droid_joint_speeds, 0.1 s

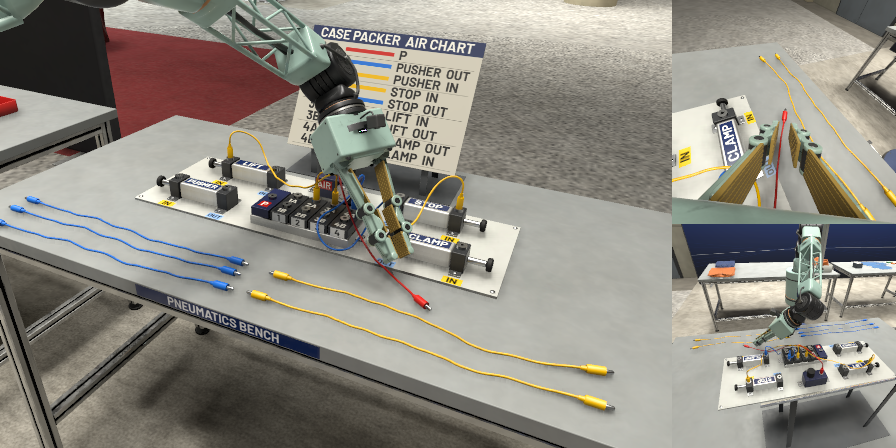R joints 17 71 52 -44 78 -57, 905 -503 73, -38 -59 -71, -84 54 1, 21. Torso joints 167. Camera 128 -725 567, 80 34 -49, 41 -91 3

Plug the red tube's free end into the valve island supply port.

[0.00, 0.00, 0.01, -0.01, -0.01, 0.01, 0.88, 0.000]
